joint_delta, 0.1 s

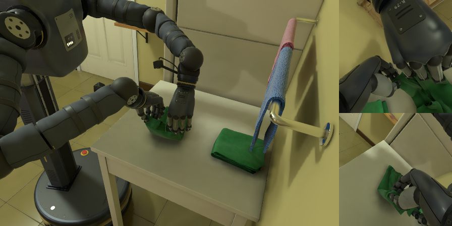R joints 36 60 -43 122 85 -58 -30, 428 -158 915, 10 11 -99, 26 96 13, 3, tips 16 40 123, 21 58 126, 4 58 125, -12 53 122, -28 54 109. L joints 83 -9 -92 53 105 -63 -43, 526 -183 913, 1 12 -99, 16 98 12, 3, tips 15 -42 122, 21 -59 125, 4 -60 124, -12 -56 122, -28 -57 109. Torso joints 683. Base. Camera 570 -769 1422, -9 79 -61, 99 14 4

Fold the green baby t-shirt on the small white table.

R513469495496488498515497t500513495i500490496m500496498r500499500l500500500 L513521499521494479508497t502489496i500509497m500502499r500500500l500500500 B500500500
